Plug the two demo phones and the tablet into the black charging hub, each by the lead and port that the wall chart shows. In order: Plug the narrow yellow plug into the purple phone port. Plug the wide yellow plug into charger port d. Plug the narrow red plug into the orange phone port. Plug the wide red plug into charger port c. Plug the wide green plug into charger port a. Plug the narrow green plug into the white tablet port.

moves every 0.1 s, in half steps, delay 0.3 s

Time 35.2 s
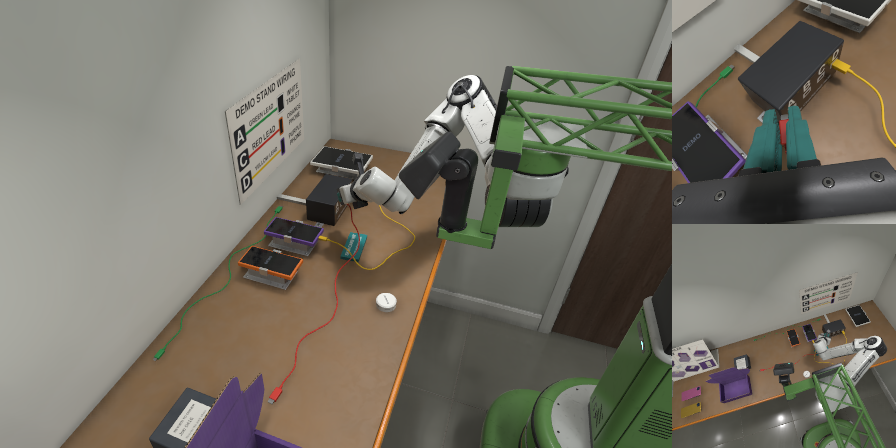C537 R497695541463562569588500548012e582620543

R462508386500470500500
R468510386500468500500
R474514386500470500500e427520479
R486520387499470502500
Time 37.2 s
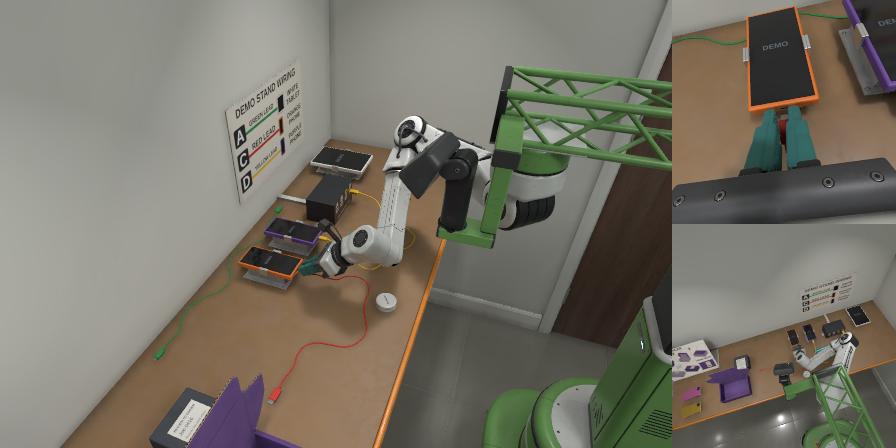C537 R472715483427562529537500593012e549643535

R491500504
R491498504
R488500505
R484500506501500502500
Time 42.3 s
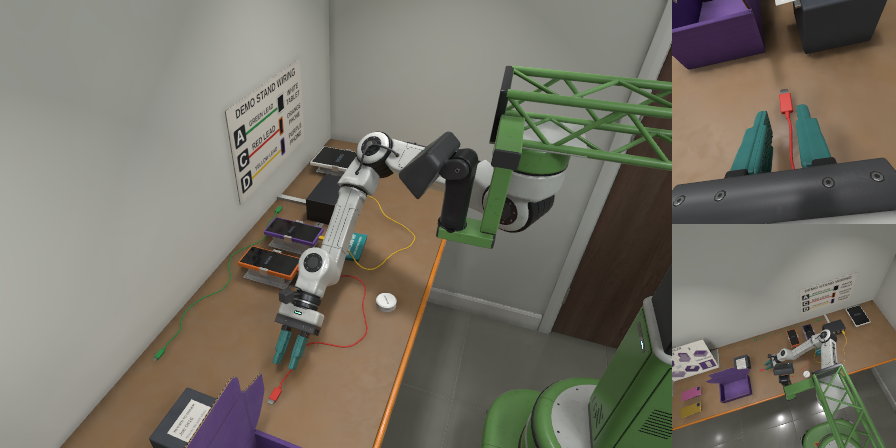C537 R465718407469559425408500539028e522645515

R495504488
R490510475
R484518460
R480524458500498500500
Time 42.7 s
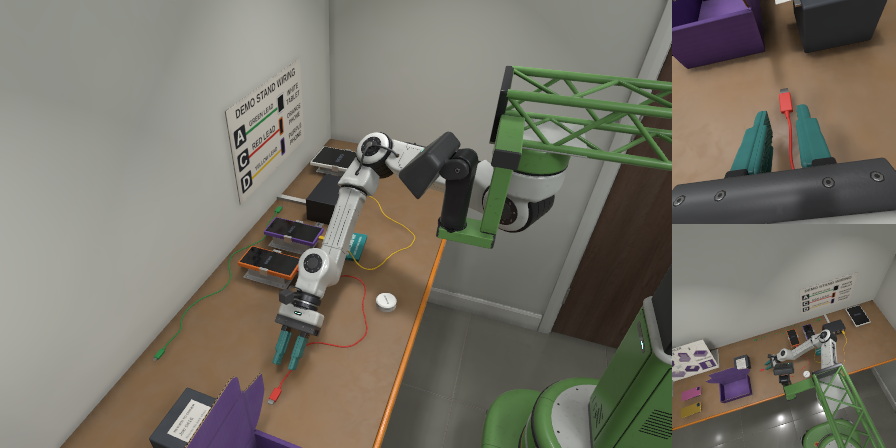C537 R465718407469559425408500539028e522646515

R484526460
R489526472
R493520486
R498516493
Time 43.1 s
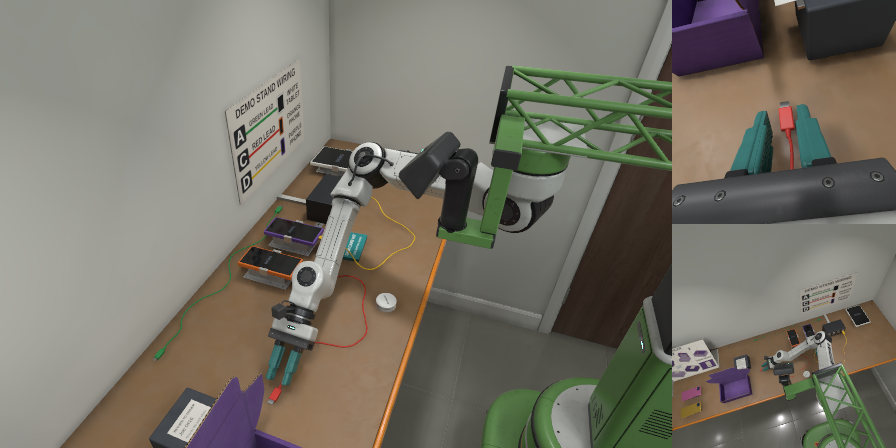C537 R462722399470559425407501538028e517649509

hold
hold
hold
R500500500500500500472
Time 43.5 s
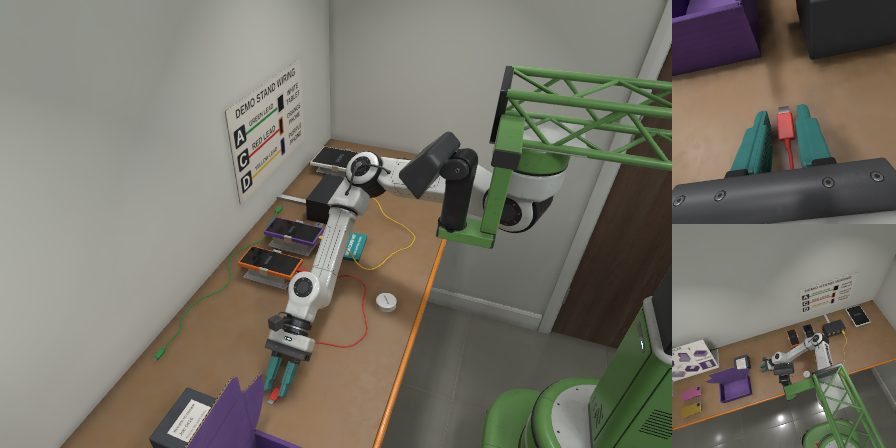C537 R461726396470559425407501538028e515654505

hold
hold
hold
hold
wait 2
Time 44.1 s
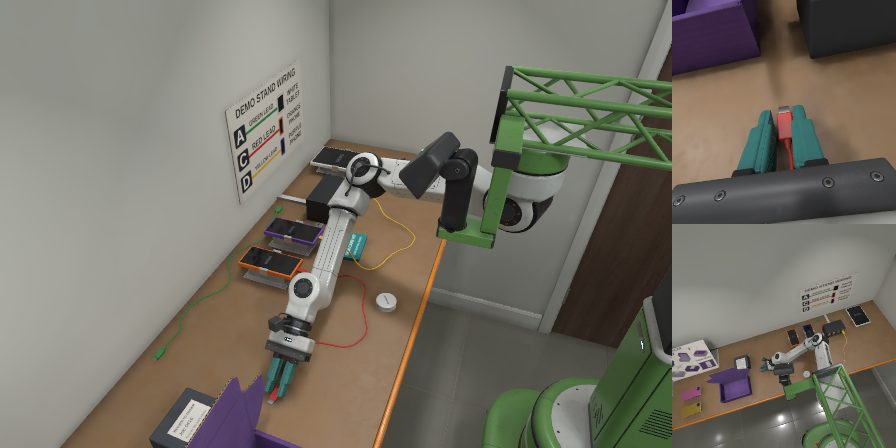C537 R460727396470559425407501538017e515654505

hold
R504480509
R507460520500502500500
R511436538500510500500
R513422553500518500500
R512416571499522502500
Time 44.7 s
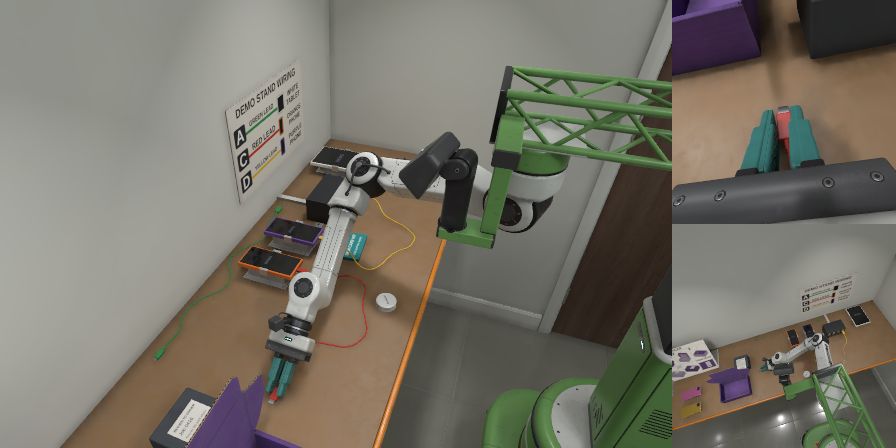C537 R461725396470559425408501538016e515653506

R512420582500522500500
R509428591500524500500
R506434595500524500500
R503438598500524500500
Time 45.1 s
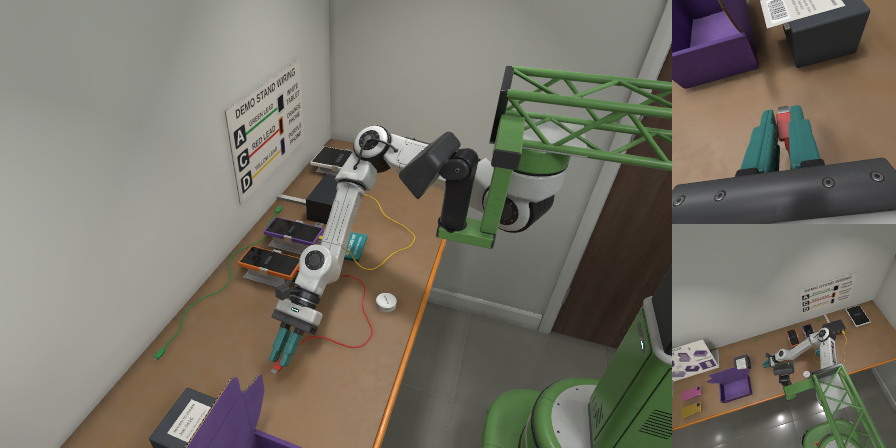C537 R463710407461559429412500548016e521638515

R503442600500522500500
R502446604500524500500
R501446606500524500500
R504448604500524500500
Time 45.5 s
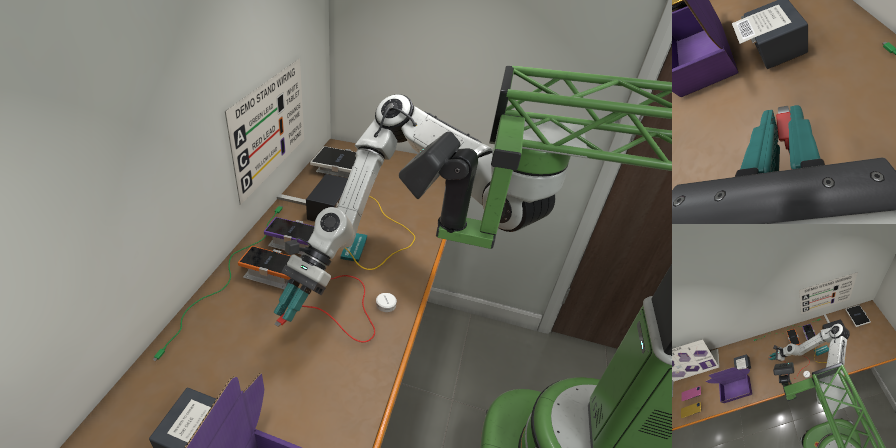C537 R464696427449559437422500563016e536623527

R507452607500524500500
R513458607500524500500
R521466609499524502500
R529474611499524502500
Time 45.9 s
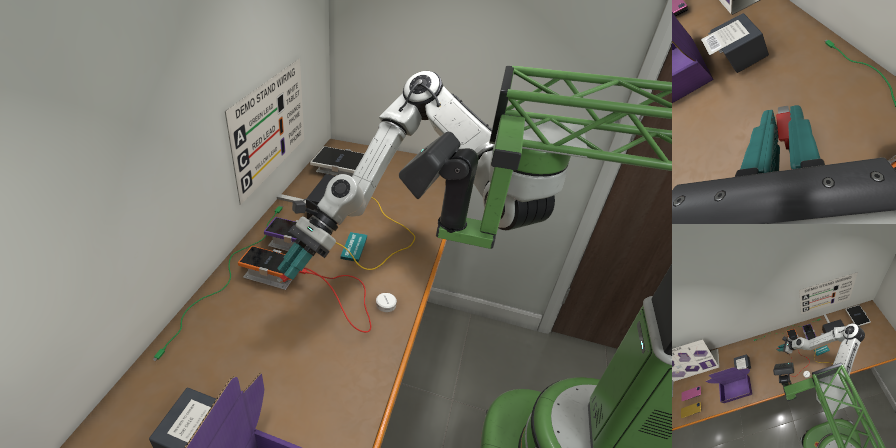C537 R465684450439559447434500575016e554612534

R537484611500524500500
R544492607500522500500
R549500604500524500500
R556510602500524500500
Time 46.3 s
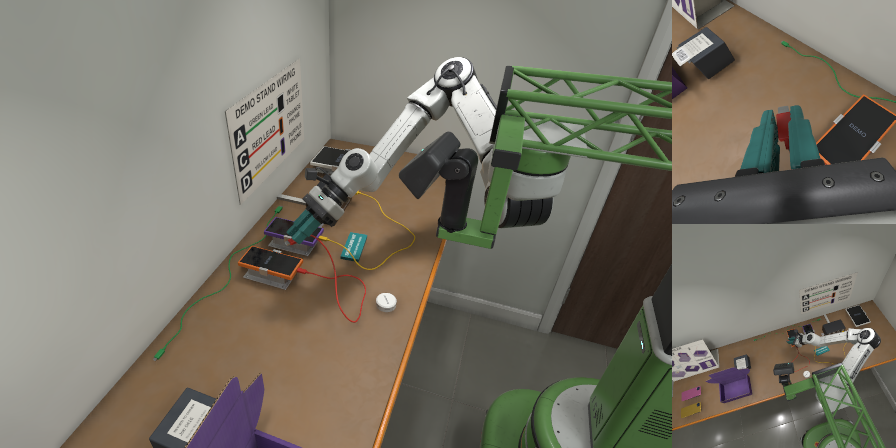C537 R469677473430558459449500586016e574606538

R561516599500524500500
R563520597500524500500
R564522595500524500500
R566522596500524500500
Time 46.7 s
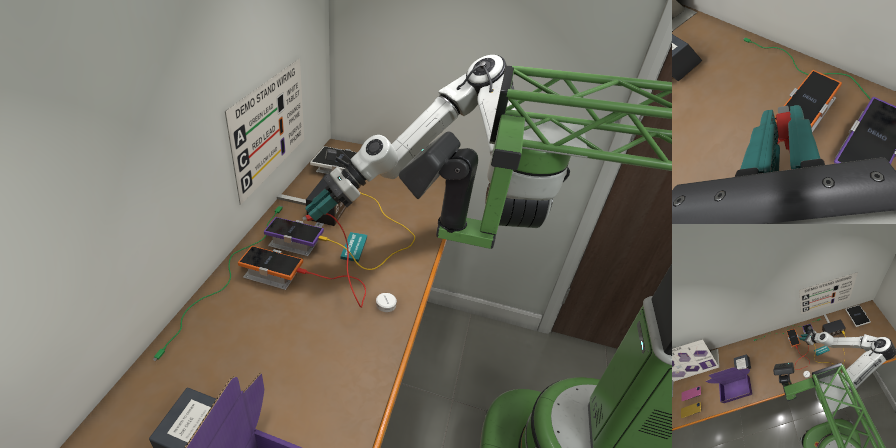C537 R479677495424559471465500594016e594606539

R565522598500524500500
R563522597500524500500
R563522597501524498500
R566520596501524498500
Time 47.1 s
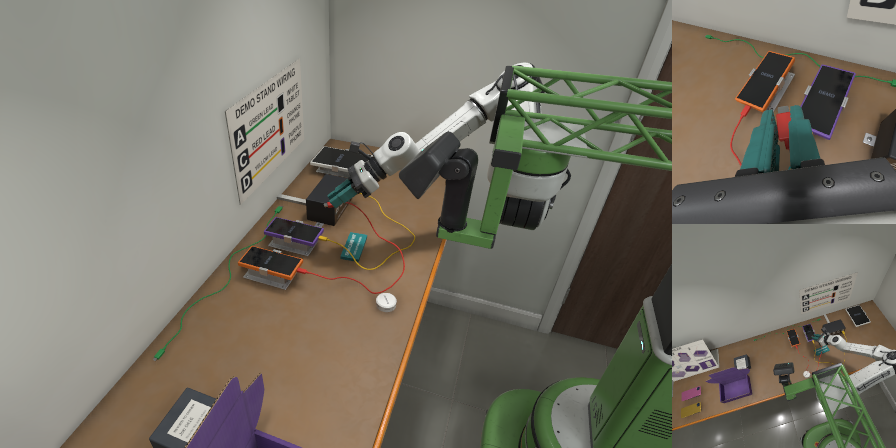C537 R493681516420558485482500598016e614610537

R565522598500524500500
R563528597500524500500
R557534596500524500500
R547546595500524500500
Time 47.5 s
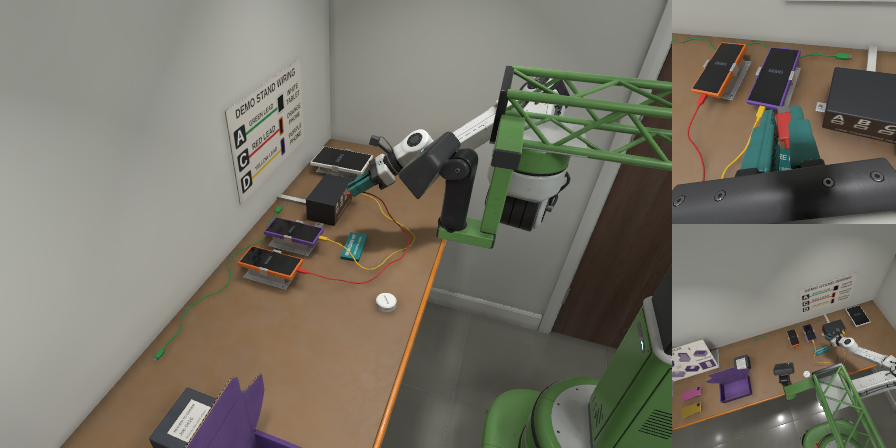C537 R506686537419559499499500600016e629615533

R535560588500524500500
R507578568500524500500
R480588544500524500500e471578523
R459580529502522499500
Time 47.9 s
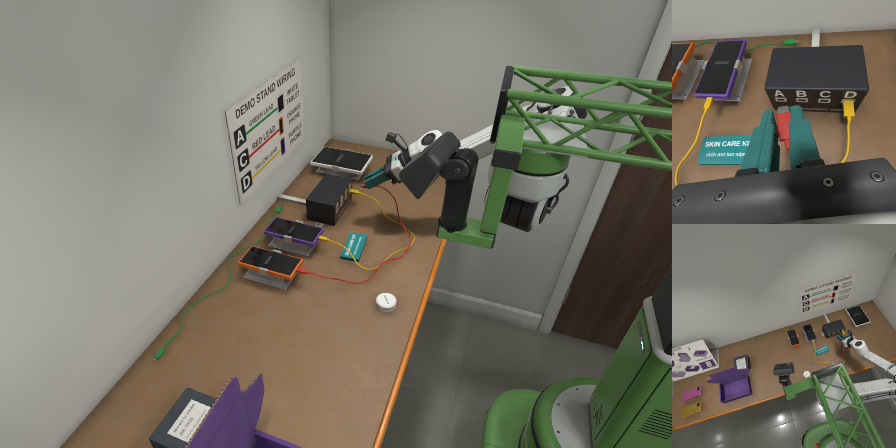C537 R518693557420559513516500599016e638623530

R456562519502518499500
R461536515
R470516511500504500500
R484502506
